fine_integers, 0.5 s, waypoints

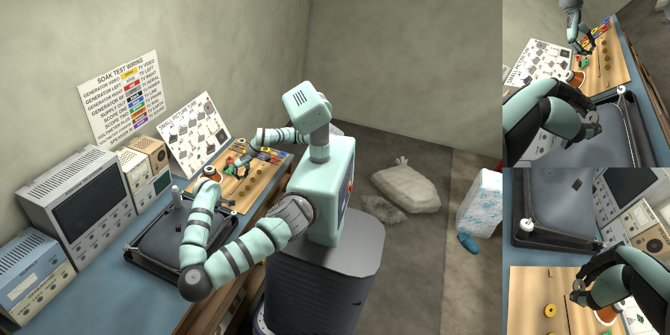R 387 -110 927, 0 0 -100, 77 64 0, 15, tips 13 25 105, 20 53 105, 6 52 105. L 364 145 981, 0 0 -100, -41 91 0, 15, tips 12 -26 104, 20 -53 105, 6 -54 105. Base. Camera -99 873 1868, 32 -71 -63, -91 -41 0
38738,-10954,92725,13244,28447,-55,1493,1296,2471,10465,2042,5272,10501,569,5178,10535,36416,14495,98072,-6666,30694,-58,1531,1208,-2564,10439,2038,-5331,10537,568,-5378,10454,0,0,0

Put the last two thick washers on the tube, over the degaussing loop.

36715,-2588,93300,10833,29414,9,25,1296,3071,10315,1959,5024,10441,545,4676,10348,36701,26706,100064,-7762,30483,-4,52,1340,-3166,10320,2002,-4964,10439,564,-5167,10385,2,8,0
